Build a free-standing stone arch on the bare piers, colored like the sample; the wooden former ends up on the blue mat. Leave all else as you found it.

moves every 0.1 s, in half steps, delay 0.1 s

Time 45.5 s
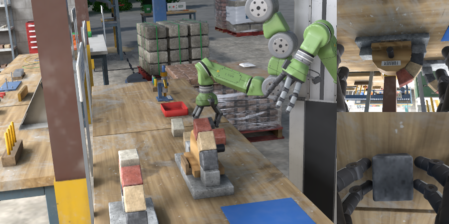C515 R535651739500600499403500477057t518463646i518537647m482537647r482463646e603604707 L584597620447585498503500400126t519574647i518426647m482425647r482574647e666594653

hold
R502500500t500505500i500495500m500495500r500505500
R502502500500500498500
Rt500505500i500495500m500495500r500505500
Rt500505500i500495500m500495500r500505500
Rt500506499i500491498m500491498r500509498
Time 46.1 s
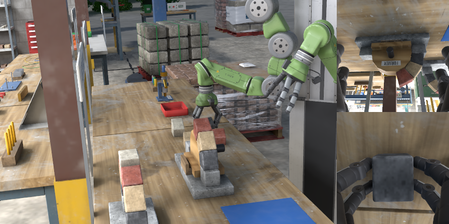C515 R535652739501600499403500477047t518468647i518532647m482532647r482468647e603604707 L584597620447585498503500400126t519574647i518426647m482425647r482574647e666594653

Rt500519494i500472491m500472491r500528491
Rt500530488i500457480m500458481r500542481
Rt500528489i500460482m500460483r500539483
R500492498t500525491i500464485m500464486r500535486
R494476488t500523493i500466488m500467488r500533488
R486458472t500521493i500468489m500468489r500531489
R473444455i500469489m500470489r500530489
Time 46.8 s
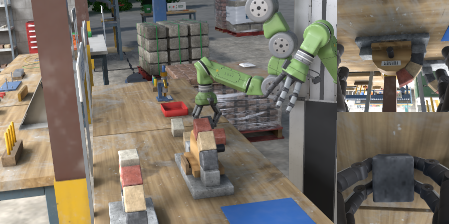C515 R534649737501600500403500477043t518471646i518530646m482530646r482471646e603604707 L584597620447585498503500400126t519574647i518426647m482425647r482574647e666594653

R464438443496500499500t500520494i500470490m500471490r500529490
R455442438492502498500t500519494i500471490r500528490
R451448438489502495500
R447454435483502494500
R444456432477502493500
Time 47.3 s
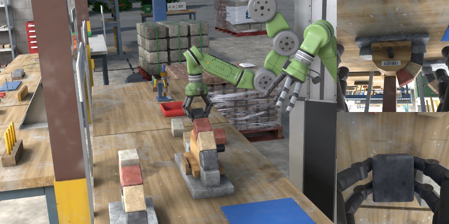C515 R523635722503600494403502477043t518470646i518530646m482530646r482470646e594599712 L584597620447585498503500400126t519574647i518426647m482425647r482574647e666594653

R434456419474504490500
R427458406472504489500e421442505 Le500502500
R432466392
R442474384496504501500
R463484381511504507500
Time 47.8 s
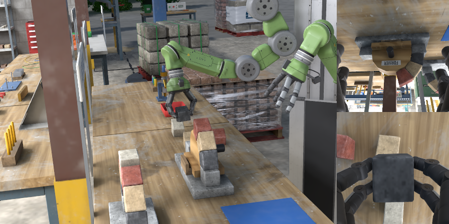C515 R506626697511597477402506479043t518470646i518530646m482530646r482470646e575585713 L584597620447585498503500400126t519574647i518426647m482425647r482574647e666594653

R484490381522504511500
R509496379528504512500
R528500375528504512500
R546506377518502510500
R556508388509502506500
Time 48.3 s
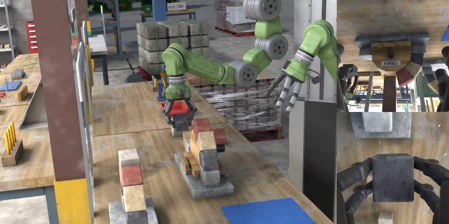C515 R507626662501600499401501483043t518471646i518530646m482530646r482470646e569589699 L584597620447585498503500400126t519574647i518426647m482425647r482574647e666594653

R551512413
R538514439
R521508470
hold
hold
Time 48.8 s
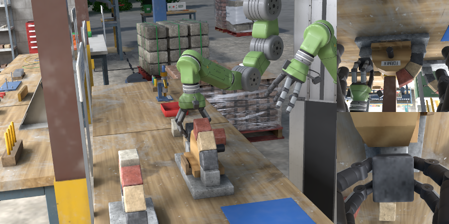C515 R515629648500600500401500484043t518470646i518530646m482530646r482470646e570592695 L584597620447585498503500400126t519574647i518426647m482425647r482574647e666594653

R503498503
hold
R503504497
R502512492500498500500
R502512492
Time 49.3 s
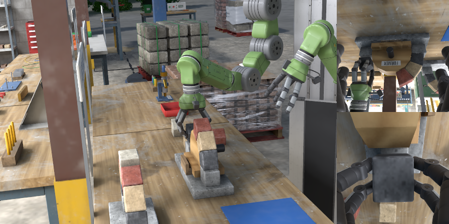C515 R515630647500600500401500484043t518470646i518530646m482530646r482470646e570593695 L584597620447585498503500400126t519574647i518426647m482425647r482574647e666594653

R501506494
hold
R502498500
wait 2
R502496500500500502500
R500494498
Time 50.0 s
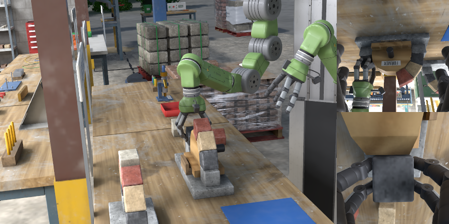C515 R515632646500600500401500483043t518470646i518530646m482530646r482470646e570594694 L584597620447585498503500400126t519574647i518426647m482425647r482574647e666594653

hold
hold
R504496501502502500500
hold
R502498502500500500500
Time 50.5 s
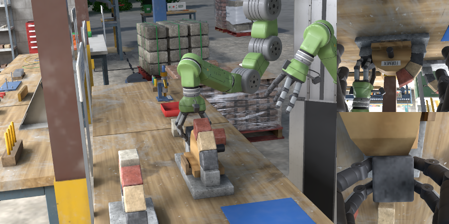C515 R515631646500600500401500484043t518470646i518530646m482530646r482470646e570594694 L584597620447585498503500400126t519574647i518426647m482425647r482574647e666594653

R502498502
hold
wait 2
R502498500t500510498i500485497m500485497r500514497
Rt500499500i500499500m500499500r500501500
Ri500501500m500501500r500499500
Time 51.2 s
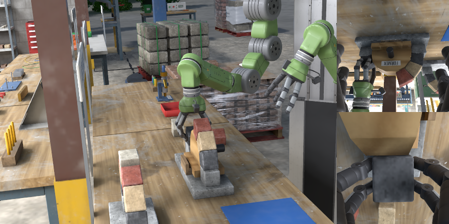C515 R515631646500600500401500484044t518470646i518530646m482530646r482470646e570594694 L584597620447585498503500400126t519574647i518426647m482425647r482574647e666594653

Rt500499500i500501500m500501500r500499500
Rt500499500i500502500m500501500r500499500
Rt500498500i500502500m500502500r500498500
Rt500495500i500504500m500505500r500495500
hold
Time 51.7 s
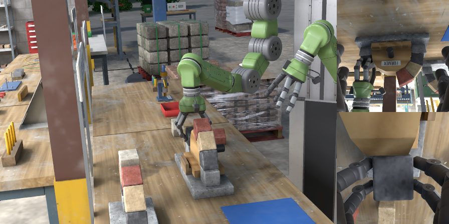C515 R515631646500600500401500484050t518467646i518533647m482533646r482467646e570594694 L584597620447585498503500400126t519574647i518426647m482425647r482574647e666594653

Ri500503500m500503500
hold
R503490503
R503478505
R504466511
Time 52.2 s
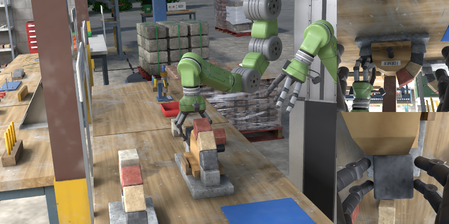C515 R515630646500600500401500484058t518463646i518537647m482537646r482463646e570594694 L584597620447585498503500400126t519574647i518426647m482425647r482574647e666594653

R502458517496500499500
R501452525492502498500
R497450532488502497500
R488450542483502494500
R480450553476504488500
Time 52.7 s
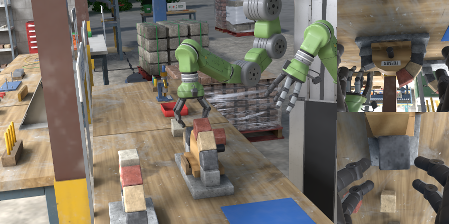C515 R514617653502600491401501485058t518463646i518537647m482537646r482463646e571586699 L584597620447585498503500400126t519574647i518426647m482425647r482574647e666594653

R473458564469504483500
R467470573463504481500
R463488584465506484500
R462506596469508491500e495480540 Le500502500
R474526597478508499500e510496535
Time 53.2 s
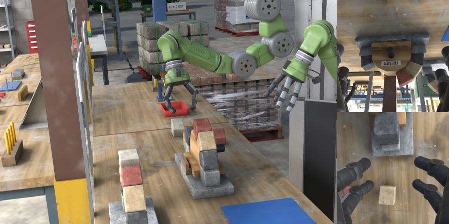C515 R506611670514592464401510487058t518463646i518537647m482537646r482463646e568580706 L584597620447585498503500400126t519574647i518426647m482425647r482574647e666594653

R490542588488506508500e525518526
R507554579497504514500
R520562572501504513500
R532568565504502509500
R542572557505502505500
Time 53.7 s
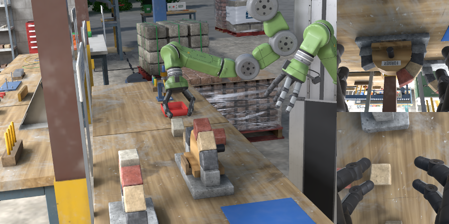C515 R505624691506590456400502492058t518463646i518537647m482537646r482463646e575584713 L584597620447585498503500400126t519574647i518426647m482425647r482574647e666595652

R542568542
R535560526502500502500
R524540512
R513518505
hold
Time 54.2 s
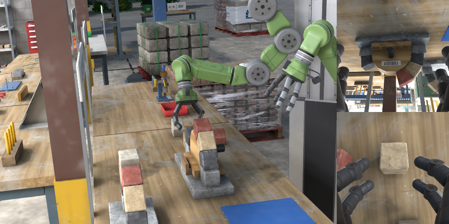C515 R513639699503590457400500492058t518463646i518537647m482537646r482463646e587590713 L584597620447585498503500400126t519574647i518426647m482425647r482574647e666595652

hold
hold
R498520489
R495540478
R498548475
R501544478
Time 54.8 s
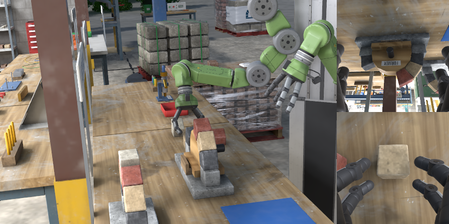C515 R513645696504591458400500492058t518463646i518537647m482537646r482463646e587592713 L584597620447585498503500400126t519574647i518426647m482425647r482574647e666595652

R504534484
R504522491
hold
R502500498
hold
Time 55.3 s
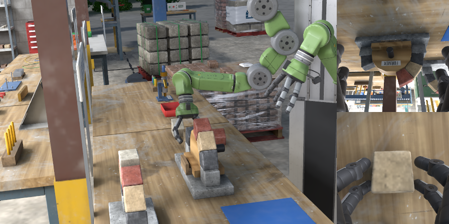C515 R513651693503591458400500492058t518463646i518537647m482537646r482463646e588595713 L584597620447585498503500400126t519574647i518426647m482425647r482574647e666595652

hold
R500500502t500502500i500497500m500497500r500503500
R500502500t500505500i500495500m500495500r500505500
Ri500495500
Rt500505500i500495500m500495500r500505500
Rt500505500i500495500m500495500r500505500
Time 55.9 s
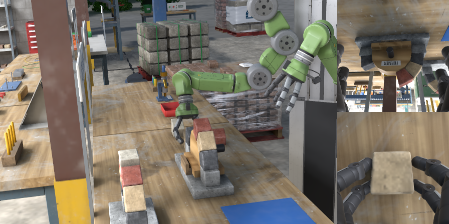C515 R513652693503591458400500492048t518468646i518532647m482532647r482468647e587595713 L584597620447585498503500400126t519574647i518426647m482425647r482574647e666595652

Rt500506499i500491498m500491498r500509498
R502498502500502498500t500519495i500471491m500472491r500528491
Rt500530488i500456480m500457480r500543481
R500492500500500500500t500529489i500459482m500459482r500541482
R490476490t500526491i500464485m500464486r500537485
R477458476t500523492i500467487m500467487r500533487
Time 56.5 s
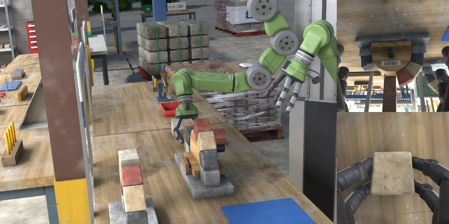C515 R512651693504591458400501492043t518470646i518529646m482529646r482470646e586595713 L584597620447585498503500400126t519574647i518426647m482425647r482574647e666595652

R457438455504500501500t500521493i500469488m500470489r500531489
R442426438508498502500t500520494i500471490m500471490r500529490
R438420429510496502500t500519494i500472490m500472490r500528490
R443422426510496502500m500473491r500528491
R453422428511498505500
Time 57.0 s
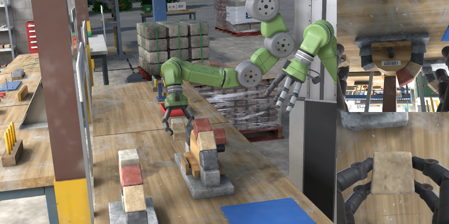C515 R501637681504593463400500491043t518470646i518530646m482530646r482470646e574591711 L584597620447585498503500400126t519574647i518426647m482425647r482574647e666595652

R465422430511498507500
R477424431513498505500t500518494i500473491r500527491
R489428432515498505500
R508432430520496504500
R524438432522496503500t500519494i500472490r500528491
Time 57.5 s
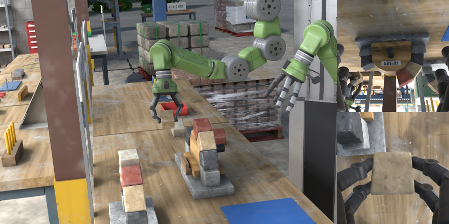C515 R491618662501597474401498489044t518470646i518530646m482530646r482470646e560582702 L584597620447585498503500400126t519574647i518426647m482425647r482574647e666595653

R543452436524496501500t500520494i500471490m500472490r500529490
R562470442525496499500
R586498448525496499500
R597520452520498501500e547498482
R581534467512498501500e540512495
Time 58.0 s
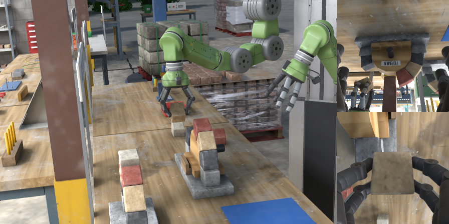C515 R504609646500600496401500485044t518470646i518530646m482530646r482470646e563573691 L584597620447585498503500400126t519574647i518426647m482425647r482574647e666595653

R555536482
R526524494
R508508500
hold
hold
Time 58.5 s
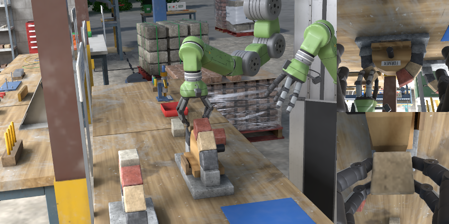C515 R516616641500600502401500484044t518470646i518530646m482530646r482470646e569576691 L584597620447585498503500400126t519574647i518426647m482425647r482574647e666595653

hold
hold
R504494501
hold
hold
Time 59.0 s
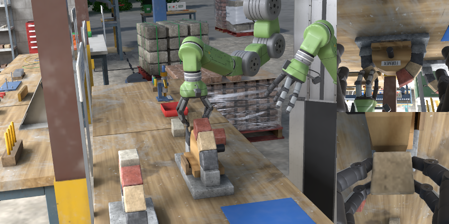C515 R516616641500600502401500484044t518470646i518530646m482530646r482470646e569576692 L584597620447585498503500400126t519574647i518426647m482425647r482574647e666595653

hold
R498504500502500498500
R495512495
R497514495
R500510498
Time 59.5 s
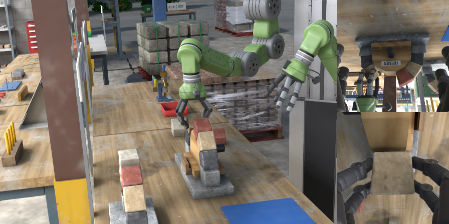C515 R515618640501600503401501484044t518470646i518530646m482530646r482470646e568577690 L584597620447585498503500400126t519574647i518426647m482425647r482574647e666595653

hold
hold
R503496503
hold
R502498500t500515496i500478494m500479494r500522494
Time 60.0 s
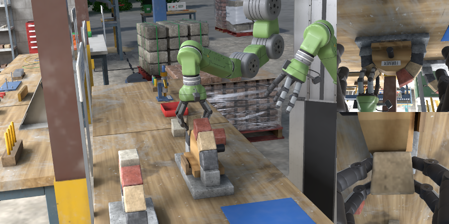C515 R516619640501600503401501484044t518470646i518530646m482530646r482470646e568578690 L584597620447585498503500400126t519574647i518426647m482425647r482574647e666595653

Rt500505499i500492499m500493499r500508499
Rt500499500i500501500m500501500r500499500
Rt500499500m500501500r500499500
Rt500498500i500501500m500501500r500499500
R503498503t500498500i500501500m500501500r500498500
Rt500495500i500505500m500505500r500496500
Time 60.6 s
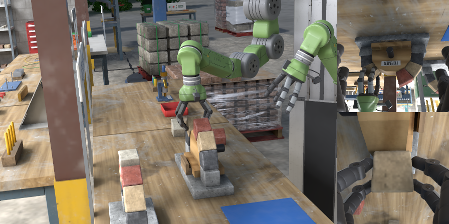C515 R515619640501600503401501484049t518467646i518532647m482532647r482467647e568578690 L584597620447585498503500400126t519574647i518426647m482425647r482574647e666595653

Rt500496500i500506500r500496500
Ri500504500
hold
R502496502
R502482502
R500464500
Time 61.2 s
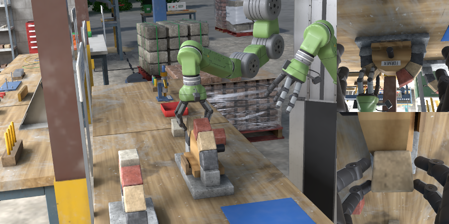C515 R515619640501600503401501484058t518463646i518537647m482537647r482463647e568578690 L584597620447585498503500400126t519574647i518426647m482425647r482574647e666595653

R496454499498502500500
R491448502496502499500
R480438508490500498500
R467430519482500496500
R452442551466504488500
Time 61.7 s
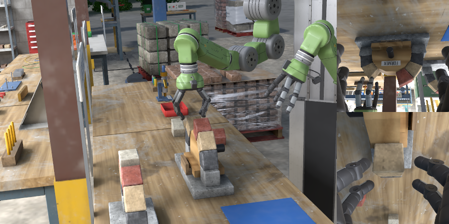C515 R513607641501600499401501485058t518463646i518537647m482537647r482463647e566570690 L584597620447585498503500400126t519574647i518426647m482425647r482574647e666595653

R444468584453508481500
R463508610449510480500
R491542623453510483500e524552577
R518556619461510489500
R537558607472510498500
